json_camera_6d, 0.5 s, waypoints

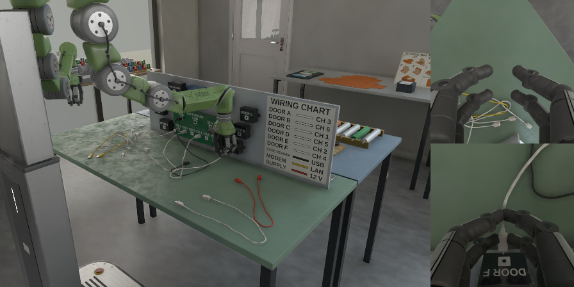R 38 39 1512, 1 92 39, -76 -24 60, 0, tips 18 -3 146, 18 6 146, -18 12 145, -18 -11 145. L -714 -212 1808, 0 93 37, -6 -37 93, 24, tips 19 20 147, 18 -20 147, -18 -20 146, -18 20 146. Base. Camera 665, 0 -93 -37
{"right": {"position": [0.038, 0.039, 1.512], "rotation": [-0.651, 0.302, -0.697, -0.759, -0.244, 0.604], "gripper": 0.000, "thumb": [0.018, -0.003, 0.146], "index": [0.018, 0.006, 0.146], "middle": [-0.018, 0.012, 0.145], "ring": [-0.018, -0.011, 0.145]}, "left": {"position": [-0.714, -0.212, 1.808], "rotation": [-0.998, 0.026, -0.057, -0.063, -0.371, 0.926], "gripper": 0.024, "thumb": [0.019, 0.020, 0.147], "index": [0.018, -0.020, 0.147], "middle": [-0.018, -0.020, 0.146], "ring": [-0.018, 0.020, 0.146]}, "base": [0.000, 0.000, 0.000]}

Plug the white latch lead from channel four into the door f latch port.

{"right": {"position": [0.046, 0.033, 1.523], "rotation": [-0.644, 0.303, -0.702, -0.765, -0.241, 0.598], "gripper": 0.000, "thumb": [0.018, 0.029, 0.122], "index": [0.018, -0.039, 0.109], "middle": [-0.018, -0.031, 0.114], "ring": [-0.018, 0.032, 0.113]}, "left": {"position": [-0.714, -0.212, 1.808], "rotation": [-0.998, 0.026, -0.057, -0.063, -0.371, 0.926], "gripper": 0.024, "thumb": [0.019, 0.020, 0.147], "index": [0.018, -0.019, 0.147], "middle": [-0.018, -0.020, 0.146], "ring": [-0.018, 0.021, 0.147]}, "base": [0.000, 0.000, 0.000]}
